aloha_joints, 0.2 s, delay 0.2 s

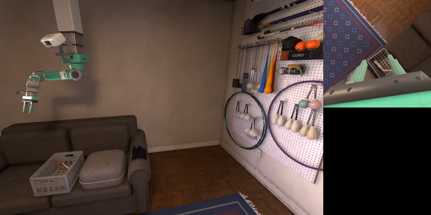R joints 86 89 -98 124 65 -70 -123, 437 -194 1226, 37 -10 -92, -25 -97 0, 60. Torso joints 412. Base. Camera 1502 915 1552, -96 -5 -27, -4 100 -2
[1.504, 1.559, -1.719, 2.160, 1.143, -1.225, -2.147, 0.54, 0.412, 0.000, 0.000, 0.000]

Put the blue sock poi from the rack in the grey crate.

[1.503, 1.550, -1.733, 2.157, 1.127, -1.218, -2.144, 0.54, 0.435, 0.000, 0.000, 0.000]
